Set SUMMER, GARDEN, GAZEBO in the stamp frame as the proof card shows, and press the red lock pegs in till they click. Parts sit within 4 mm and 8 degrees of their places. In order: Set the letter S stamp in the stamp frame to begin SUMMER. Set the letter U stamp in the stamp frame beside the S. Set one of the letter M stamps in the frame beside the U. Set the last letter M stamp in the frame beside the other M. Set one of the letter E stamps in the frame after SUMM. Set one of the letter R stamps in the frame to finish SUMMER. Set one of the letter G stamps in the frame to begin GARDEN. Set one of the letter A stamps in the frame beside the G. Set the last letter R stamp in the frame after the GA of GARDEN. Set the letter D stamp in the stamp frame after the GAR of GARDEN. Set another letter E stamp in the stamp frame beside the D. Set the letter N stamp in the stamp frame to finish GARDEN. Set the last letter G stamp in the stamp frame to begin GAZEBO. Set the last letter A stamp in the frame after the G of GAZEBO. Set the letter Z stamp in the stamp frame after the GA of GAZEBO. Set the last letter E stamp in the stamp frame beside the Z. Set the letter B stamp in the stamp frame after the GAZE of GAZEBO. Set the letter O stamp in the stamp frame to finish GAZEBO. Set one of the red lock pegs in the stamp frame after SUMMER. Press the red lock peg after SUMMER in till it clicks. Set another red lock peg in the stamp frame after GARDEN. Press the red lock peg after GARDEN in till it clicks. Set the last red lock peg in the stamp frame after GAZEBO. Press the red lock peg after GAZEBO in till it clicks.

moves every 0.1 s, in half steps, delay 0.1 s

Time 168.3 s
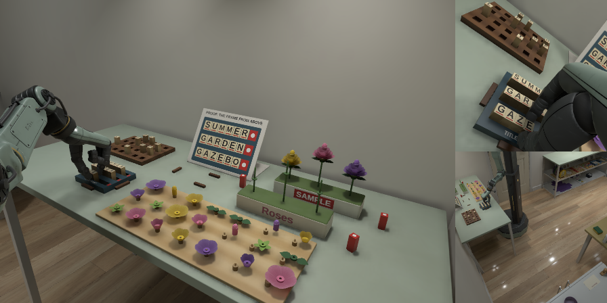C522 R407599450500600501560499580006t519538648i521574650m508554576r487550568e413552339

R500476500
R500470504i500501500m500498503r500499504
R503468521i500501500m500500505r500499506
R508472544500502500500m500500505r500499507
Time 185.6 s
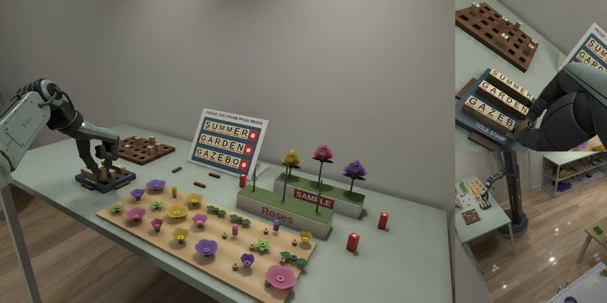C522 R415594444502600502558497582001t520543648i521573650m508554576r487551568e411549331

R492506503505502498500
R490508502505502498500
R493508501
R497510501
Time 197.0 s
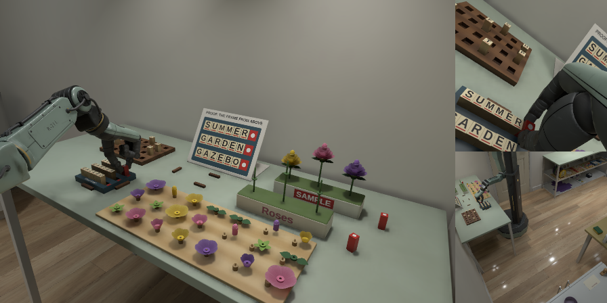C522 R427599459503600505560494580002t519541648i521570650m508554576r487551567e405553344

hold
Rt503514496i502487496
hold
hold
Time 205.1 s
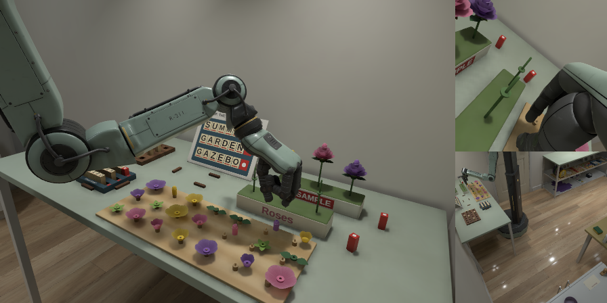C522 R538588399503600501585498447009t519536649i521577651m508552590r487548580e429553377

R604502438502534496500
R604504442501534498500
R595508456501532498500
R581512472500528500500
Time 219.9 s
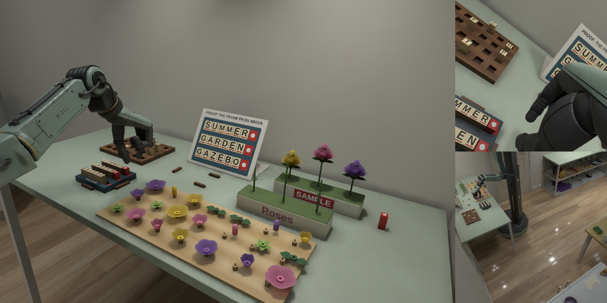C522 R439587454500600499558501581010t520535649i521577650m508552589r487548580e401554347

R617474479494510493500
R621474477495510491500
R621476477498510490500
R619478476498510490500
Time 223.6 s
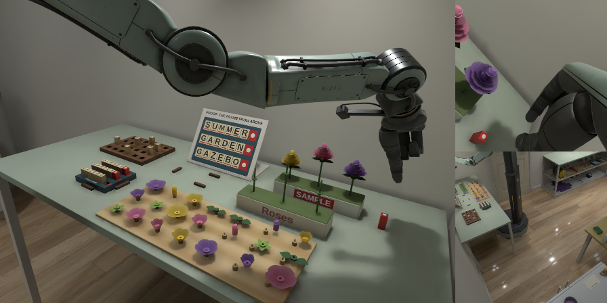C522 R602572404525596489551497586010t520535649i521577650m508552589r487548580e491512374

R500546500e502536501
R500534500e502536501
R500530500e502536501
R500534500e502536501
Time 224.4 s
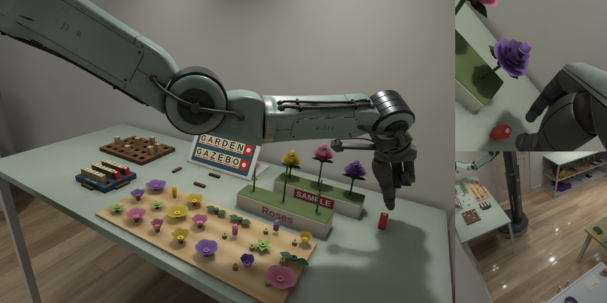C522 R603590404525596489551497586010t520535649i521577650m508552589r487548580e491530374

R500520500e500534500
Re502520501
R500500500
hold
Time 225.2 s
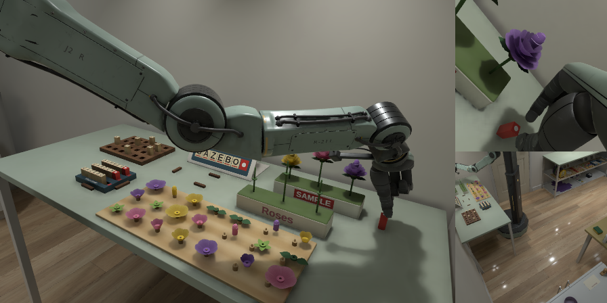C522 R602594404525596488551497586010t520535649i521577650m508552589r487548580e491535374

R494524504
R495522502
R497518501
R500514500
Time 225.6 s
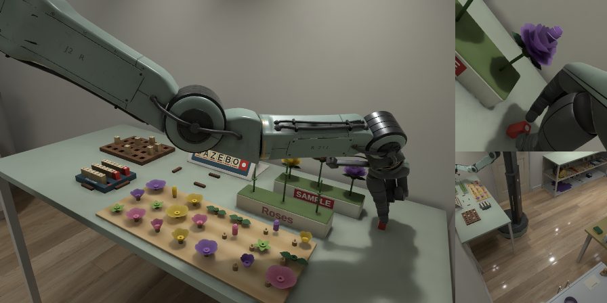C522 R601599405525596488550498586010t520535649i521577650m508552589r487548580e491535374

R500506500
R500502500
hold
hold
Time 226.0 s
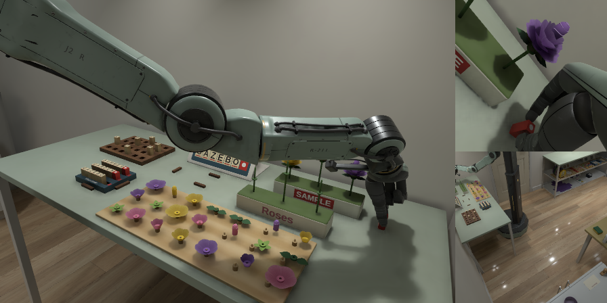C522 R601600405525596488550498586010t520535649i521577650m508552589r487548580e491535374

Rt499503500i500497500
Rt500506500i501494500
Rt500506500i501494500
Rt500506500i501494500
Rt500504498i501496498
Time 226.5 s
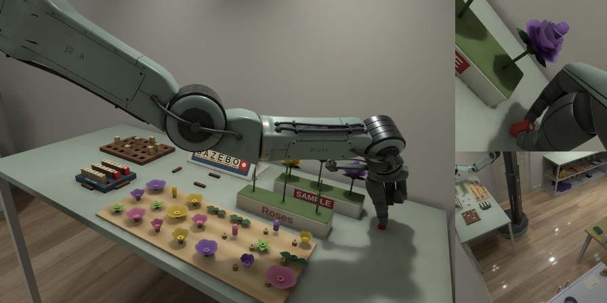C522 R601600405525596488550498586004t520540649i521572651m508552589r487548580e491535374

Rt500509497i501491497m500500497r500500497
Rt501514495i502487495m500499496r500500496
R500496500t501515495i502486495
R500488500m500500496r500500497
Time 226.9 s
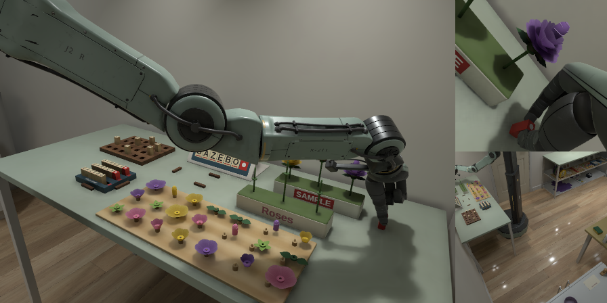C522 R601600405525596488550498586001t519541649i521571650m508552586r487548576e491535374

R500482500m500500496r500500497
R500480500t502514496m500500496r500500497
R498486499m500500496r500501497
Rm500500496r500501497
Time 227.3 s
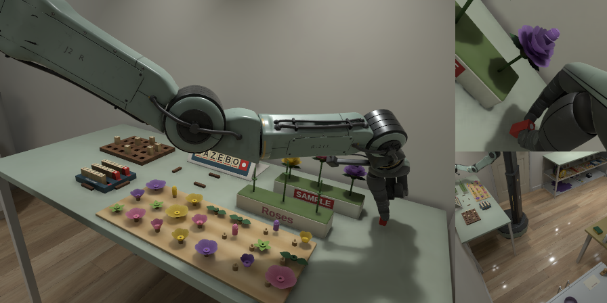C522 R601597405525596488550497586001t519541648i521571650m508552582r487548573e491535374

R500500500m500500496r500501497
hold
R500498500m500501498r500501498
R497484501499502497500
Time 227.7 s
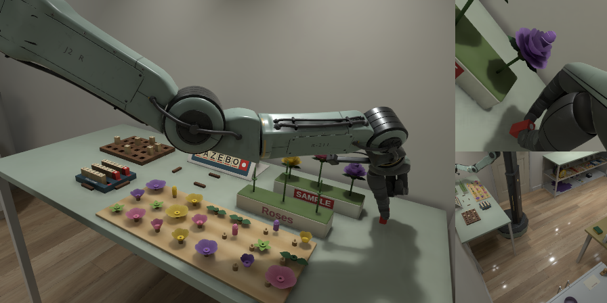C522 R601596405525596488550498586001t519541648i521571650m509552577r487550569e491535374

R493466501499504497500
R483450503500508496500m500501499r499502499
R474442503498510495500
R462442507497510497500
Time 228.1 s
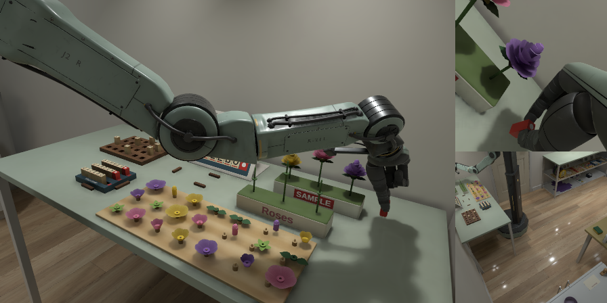C522 R600589405527595487553496585002t519541648i521571650m509553576r486551568e487540375

R454442509499508497500
R448446511499508497500
R437450517498510499500
R422452526498512499500
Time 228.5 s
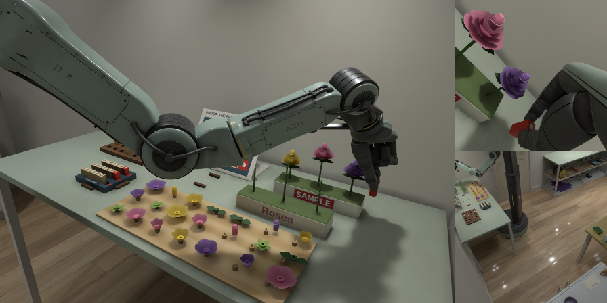C522 R588575407529594484559495580002t519541648i521571650m509554576r486552568e476552377

R411458531498510499500
R400466540497510501500
R393474545499510502500
R389480545499508502500
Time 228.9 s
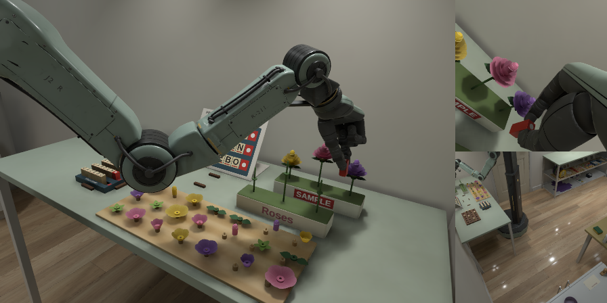C522 R571567413529594481565495576002t519541648i521571650m509554576r486552568e467559381

R387488545498508504500
R386494546500506504500
R387500545500506504500
R386504542500506504500
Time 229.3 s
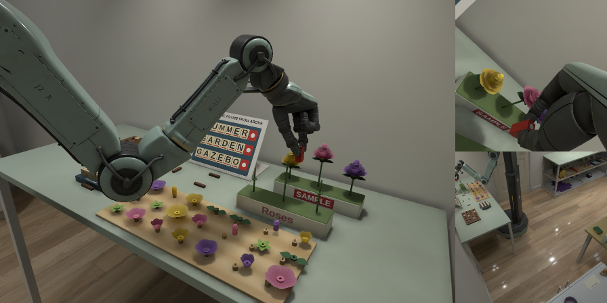C522 R543564423528594480570495572002t519541648i521571650m509554576r486552568e449569386

R385508539499504506500
R384512537499502506500
R384516532499502506500
R383520529499502506500
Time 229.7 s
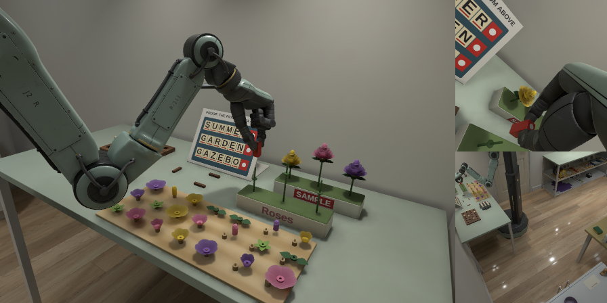C522 R518566431524595479572497569002t519541648i521571650m509554576r486552568e434574386

R384522528500500509500
R384524526500500509500t503515496
R385526524498498508500
R382528522497496507500
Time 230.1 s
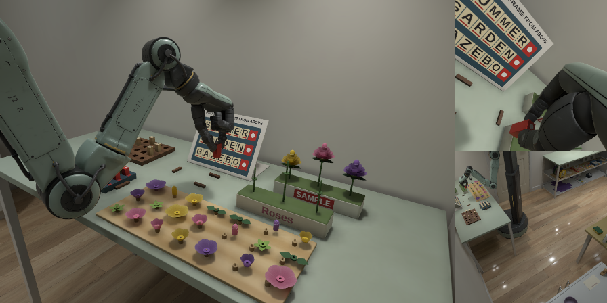C522 R495570436521596479573499569002t520541649i521571650m509554576r486552568e423577383

R383530521498496508500
R383532519498494508500
R385532515497492507500
R386532513497492507500
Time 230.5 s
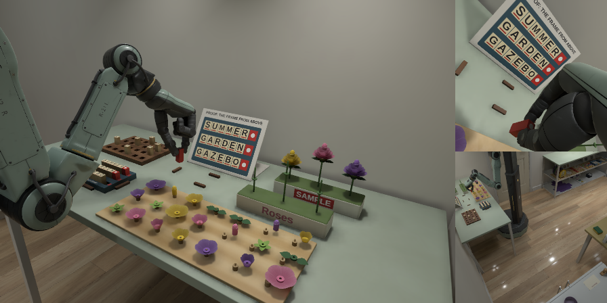C522 R466577441517596478570504572002t520542649i521571650m509554576r486552568e409580373

R389532511499490506500
R393532508500490504500
R396532505500490504500
R402532503500488504500
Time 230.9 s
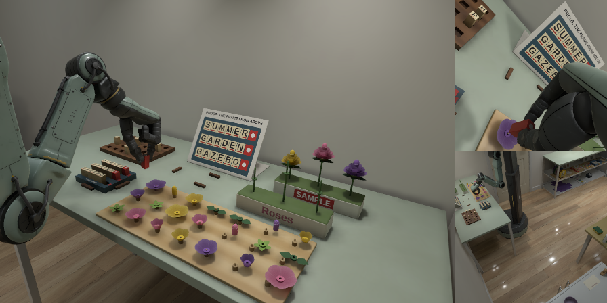C522 R442584443517596479565506576002t520542649i521571650m509554576r486552568e406580362

R409532502502488501500
R419532500503492497500
R432532499505494498500
R452528500506494496500
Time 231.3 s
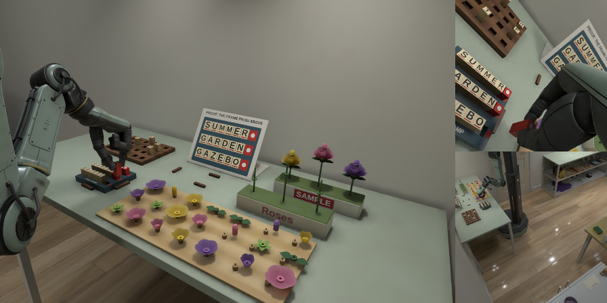C522 R424590443520596482559503580002t520542649i521571650m509554576r486552568e409579354

R470524499508496493500
R485516500
hold
hold
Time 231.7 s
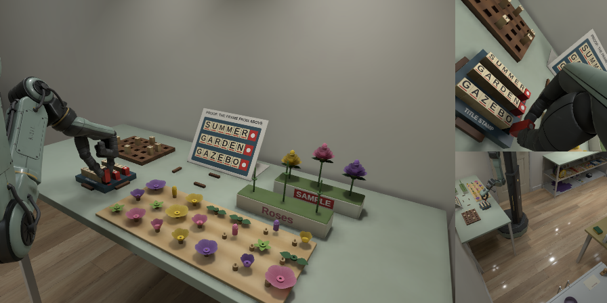C522 R418594443524596486558497582002t520542649i521571650m509554576r486552568e411579350

hold
R497500501
R494502504501496498500
R493506506501494498500
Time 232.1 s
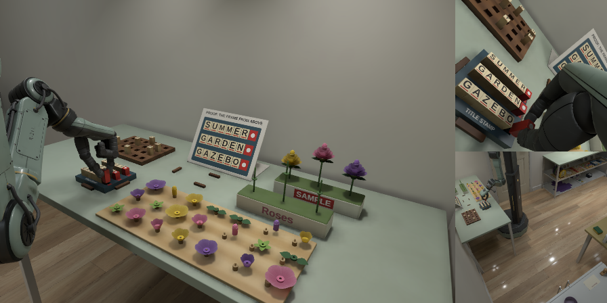C522 R418594443524596486557497582002t520542649i521571650m509554576r486552568e411579350

R493508506501494498500
R497508503
R500510500
R500510500
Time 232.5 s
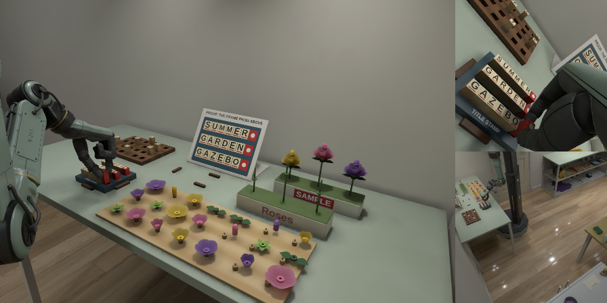C522 R417596444526596488554496584002t520542649i521571650m509554576r486552568e412578349

R500510500
R500512500
R500510500
R501508498
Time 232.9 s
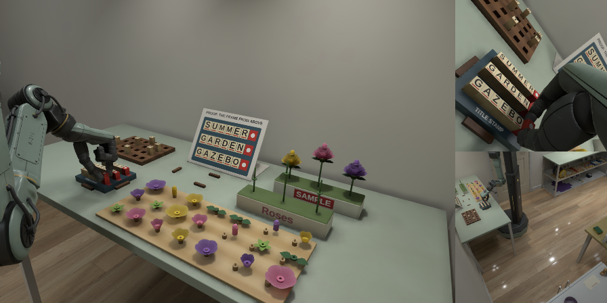C522 R417599444526596488554496584002t521542649i521571650m509554576r486552568e412578348

R501506498
R500504500
hold
hold
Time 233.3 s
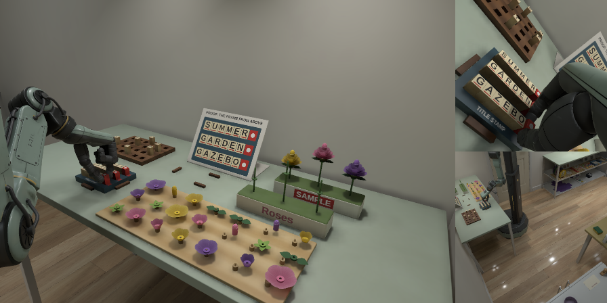C522 R417599444526596488555496584002t520542649i521571650m509554576r486552568e412578347

R500500500
hold
hold
hold
R500500500
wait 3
Rt501512496i502488496
Rt500505499i501495499
Rt500499500i500501500
hold
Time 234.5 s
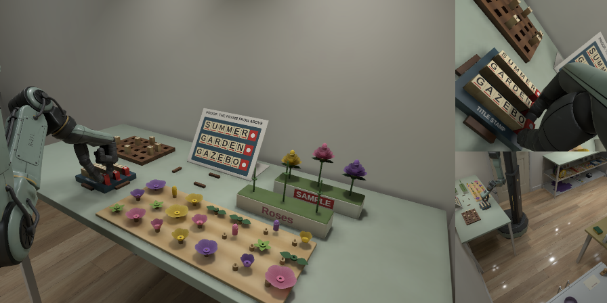C522 R417599444525596488554496584005t520540649i521573650m509554576r486552568e412578347

Rt500499500
Ri500501500
Rt500498500i499502500
Rt500496500i499504500
Ri499503500
Rt501499500i500502500
Ri500502500
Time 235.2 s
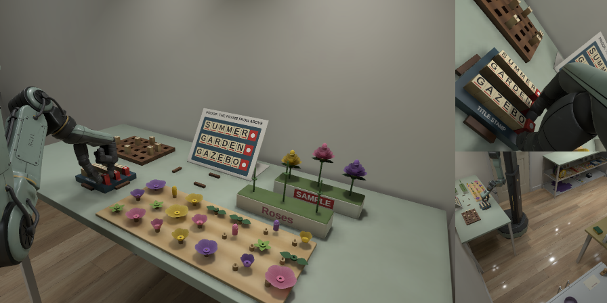C522 R417599444525596488554496584009t520536649i521575650m509554576r486552568e412578347

hold
hold
hold
hold
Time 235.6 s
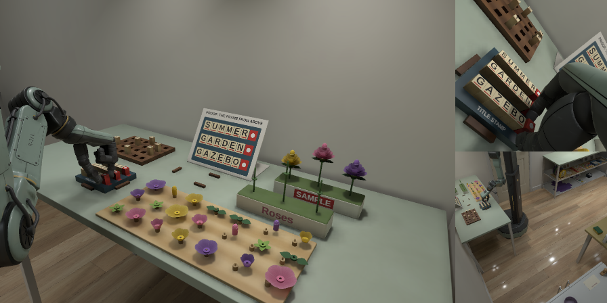C522 R417599444525596488554496584009t521537649i521576650m509554576r486552568e412578347

R500496500i499502500
R500488500
R500482500
R500478500t499499499i500499500m500499506r500498505
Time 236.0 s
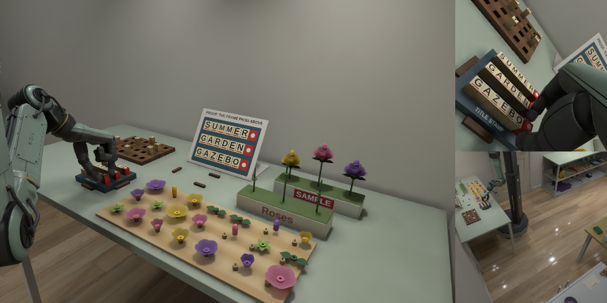C522 R417597444525596488554496584010t521537649i521578650m509554576r486552568e412578348

R503482499504500506500t499499500m500498509r500499506
R506490496510500516500m499499509r500499506
R510494493512502521500m499500506r501499506
R508494493512502521500m500501504r501498505
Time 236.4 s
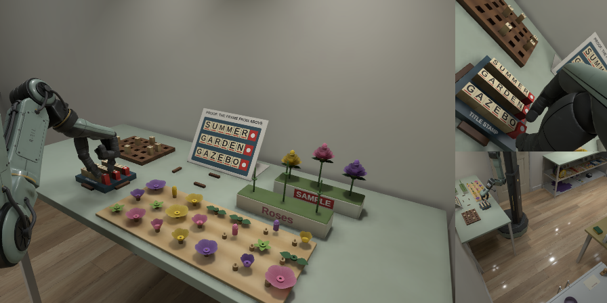C522 R418594443518598492555497584010t520536649i521577650m508552585r486551574e411578347

R507494494512502521500m500500503r500498504
R506496496512502521500m500500503
R505498498509502513500
R503498499r500500501
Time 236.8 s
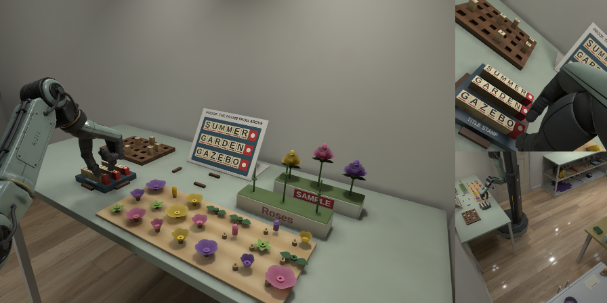C522 R418593443502600501557498582010t520536649i521577650m508552589r486548579e408576339

hold
R500500500500500500500
hold
hold
R502500505
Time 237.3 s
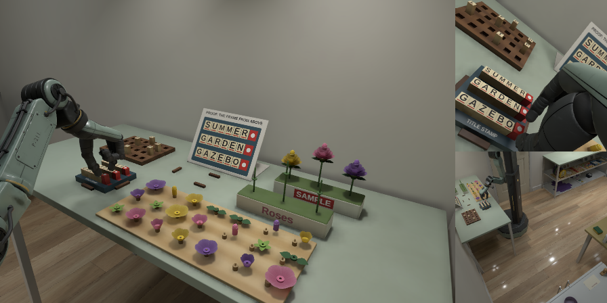C522 R419593443501600502557498582010t520536649i521577650m508552590r486548580e408576338

R508498512
R510498516
R509498518
R508496517
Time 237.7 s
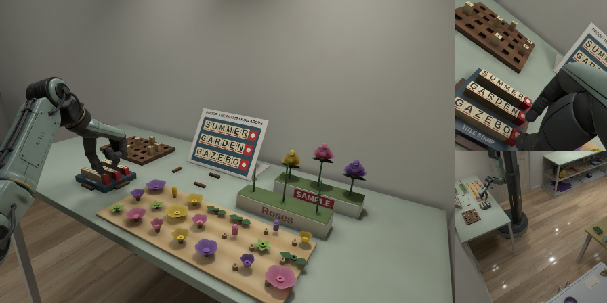C522 R420593445501600502557498582010t520536649i521577650m508552590r486548580e407577340

R509496515
R506502511
R503510503
R500512500
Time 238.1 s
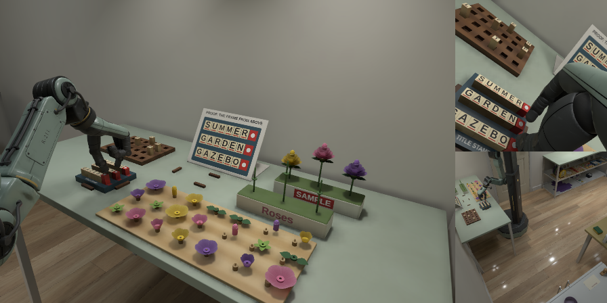C522 R421593448501600502557498582010t520536649i521577650m508552590r486548580e406578344

R498512499
R498514499
R501518498t499500500
R501520498
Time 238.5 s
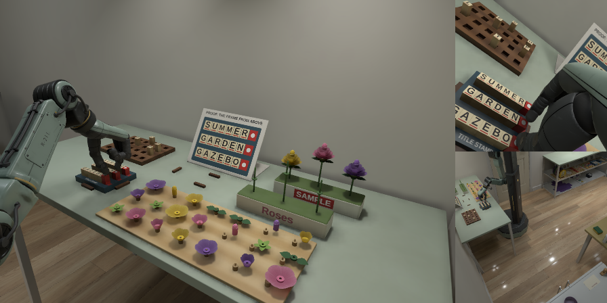C522 R421595448501600502557498582007t520538648i521577650m508552590r486548580e406577343

R500524500t499497500
R500518500
Rt500497501
Rt501496501
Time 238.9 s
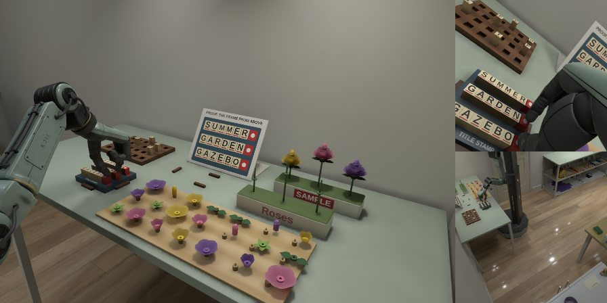C522 R421596448501600502557498582007t519538647i521576650m508552590r486548580e406577342

Rt501496502
Rt501494502i500502501
R500508500t501493502
R500496500
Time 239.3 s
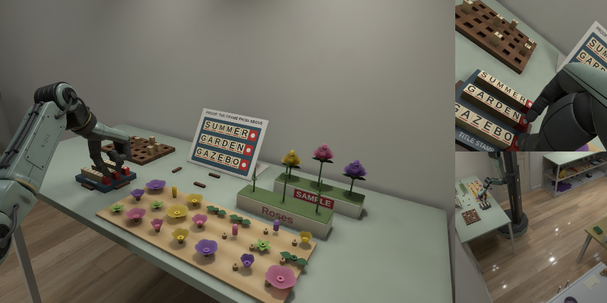C522 R421596448501600502557498582009t519537648i521578650m508552590r486548580e406577343

R500486500t501493502
R500476500t501497500
R503474503497492501500t500502499i500500499
R508480512492482503500t500503499
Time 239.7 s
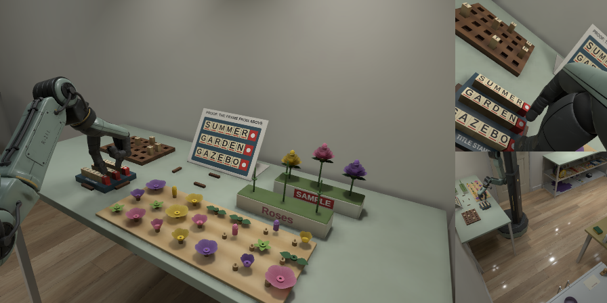C522 R421592448501600502556498583016t520531650i521578651m508552590r486548580e406578344

R514484517493470506500
R521484516494462508500t500502500
R525480507500458509500
R525480498507458508500
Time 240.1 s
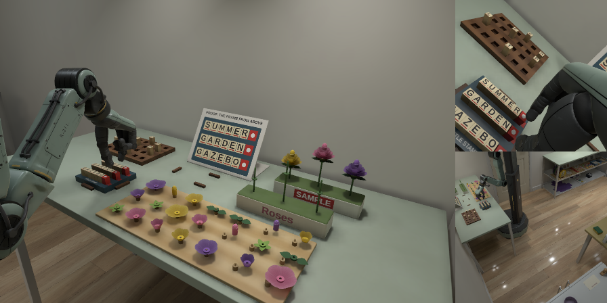C522 R425588451496600497530504595012t520534649i521578650m508552590r486548580e403579356

R524480491510460507500
R524478487513460506500
R523478480516460503500
R522476473520460500500
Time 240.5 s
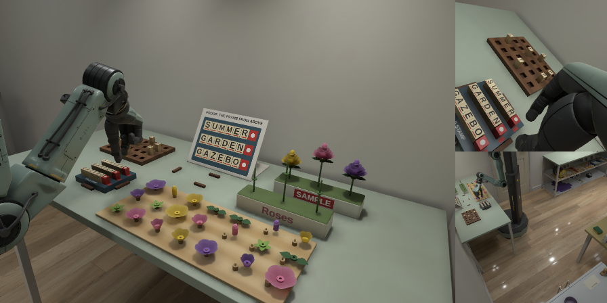C522 R430584449492600504503497600012t520534649i521578650m508552590r486548580e402580359

R520474467521460498500
R517474468521464498500
R515478472519470498500
R511484476515476496500
